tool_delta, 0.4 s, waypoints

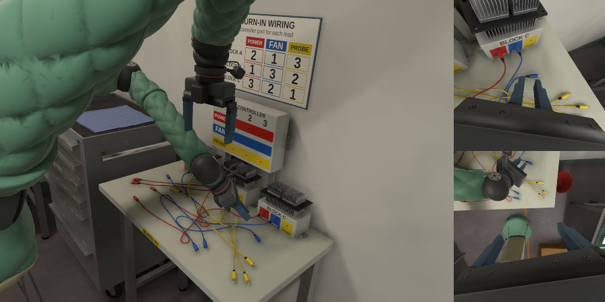R -29 257 716, 0 100 0, 81 0 -59, 110. L 98 585 876, 64 77 7, 10 0 -99, 20. Base. Camera 1476, 2 39 92, 100 -6 0

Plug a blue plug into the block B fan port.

R500500500 L458512469467496539500 B500500500
